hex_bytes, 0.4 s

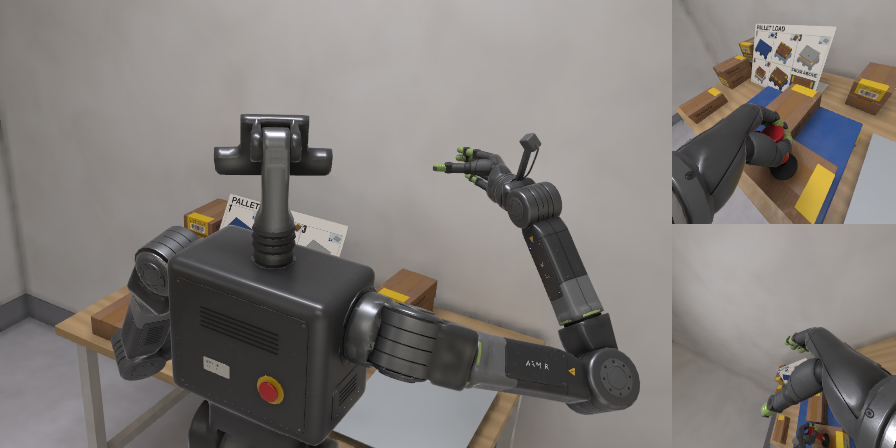R 246 440 1292, -86 3 52, 52 2 86, 96, tips 15 -12 123, 21 106 124, 4 106 125, -13 107 122, -28 104 102. L -43 906 1435, 43 87 24, 44 3 -90, 0, tips 23 -52 118, 23 -64 122, 6 -71 124, -10 -29 84, -18 -32 68. Base. Camera 1832, 2 41 91, 100 -5 0

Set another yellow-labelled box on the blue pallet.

80080080080080080000080080080080080080080080080080080080080080080083F7D17648137FF7E9FFF800800800800800800800800800800800800800800800800800800
